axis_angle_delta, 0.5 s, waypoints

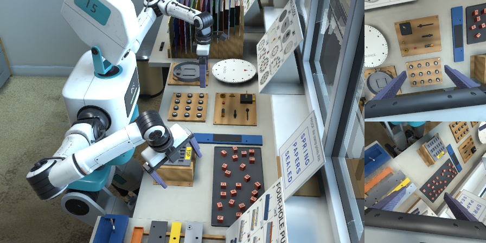R 363 -348 1047, 20 35 -92, 70 60 38, 128. L 380 320 946, 0 0 -100, 0 -100 0, 128. Base. Camera 518 -1254 1958, -12 77 -62, 99 12 -5

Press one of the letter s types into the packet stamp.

right position: 2.4 6.2 -0.5; rotation: 0.64 0.26 -0.72 41.0
left position: 0.0 0.0 0.0
base: 0.0 0.0 0.0
